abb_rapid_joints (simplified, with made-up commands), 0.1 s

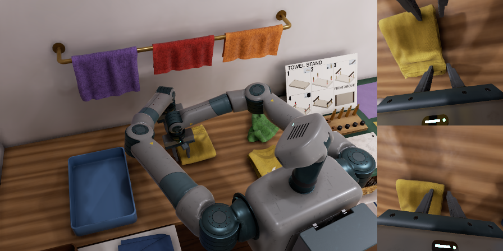R joints 89 -6 -105 73 -92 83 -90, 607 119 843, 5 -13 -99, 18 98 -12, 44. L joints 87 16 -103 59 100 -72 31, 756 94 841, -1 -12 -99, 18 98 -12, 44. Torso joints 688. Base. Camera -296 503 2099, 62 -29 -73, -42 -91 0
T_ROB_R: MoveAbsJ [88.6,-6.0,-104.6,73.3,-92.0,82.6,-89.6], v10, fine, tool0;
T_ROB_R: g_MoveTo 43.7;
T_ROB_L: MoveAbsJ [87.2,15.9,-102.6,59.3,100.1,-72.5,31.1], v10, fine, tool0;
T_ROB_L: g_MoveTo 43.8;
Set_torso [688.1];
Set_base [0.0,0.0,0.0];

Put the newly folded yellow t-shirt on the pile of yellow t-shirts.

T_ROB_R: MoveAbsJ [88.3,-6.2,-104.9,73.0,-92.4,82.3,-90.1], v30, fine, tool0;
T_ROB_L: MoveAbsJ [86.9,15.6,-102.7,59.0,99.9,-72.4,31.6], v30, fine, tool0;
Set_base [0.1,0.1,0.0];
